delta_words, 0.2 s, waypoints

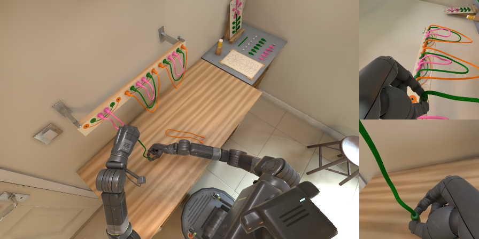R -199 1015 293, -64 55 -53, -67 -8 74, 0, tips 15 36 124, 16 60 125, 6 44 69, -10 40 61, -21 40 55. L -219 644 298, -34 62 70, -56 46 -68, 1, tips 14 -36 125, 16 -59 126, 6 -45 63, -10 -43 57, -22 -42 51. Base. Camera 1100, -2 88 48, 100 2 0

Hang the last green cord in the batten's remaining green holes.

R left 6 up 47 away 11 tipaway 7 ccw 5 tipleft 1 close 1t501515495i502486495m500500498r500500498l500500498 L left 10 up 4 away 1 tipaway 2 tipright 1 close 1t502490497i501510497m500500500r500500500l501501500 B500500500
